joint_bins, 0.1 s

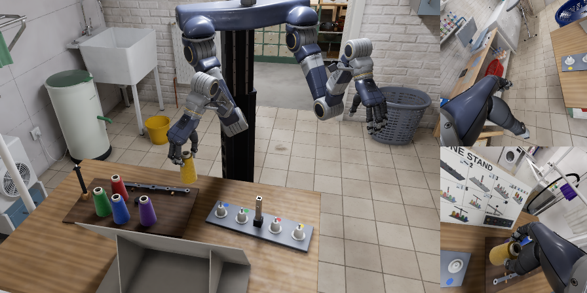R joints -19 44 37 107 -50 -102 13, 473 -354 1117, 0 0 -100, 51 -86 0, 36, tips 15 20 124, 24 70 125, 6 71 126, -10 43 56, -22 42 51. L joints 13 46 -7 107 10 -115 1, 514 233 1163, 0 0 -100, -100 0 0, 96, tips 15 12 123, 21 -106 124, 4 -106 125, -13 -107 122, -28 -104 102. Torso joints 700. Base. Camera 1337 -452 1756, -80 19 -57, 26 96 -4

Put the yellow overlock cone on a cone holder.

123 131 124 121 130 128 131 56 128 128 128 128 128 128 128 128 128 128 128 128 128 128 128 128 128 128 128 128 128 128 255 128 128 128 128 128 128 128 128 128 128 128 128 128 128 128 128 128 128 128
